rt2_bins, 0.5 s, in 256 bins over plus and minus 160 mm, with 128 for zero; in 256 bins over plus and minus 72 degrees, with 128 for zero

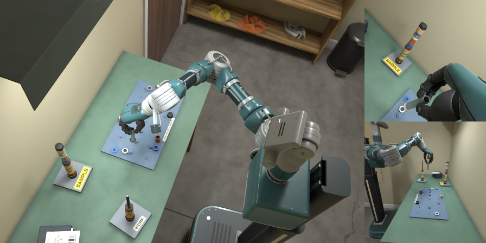R 537 -100 284, -1 2 -100, 99 15 0, 7, tips 15 35 124, 24 57 125, 6 58 125, -10 43 56, -22 42 51. Camera 335 460 1332, 3 -52 -85, -97 -22 10

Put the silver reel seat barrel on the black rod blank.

0 111 212 166 128 128 138 255 128 128 128 128 128 128 128 128 128 128 128 128 128 128 128
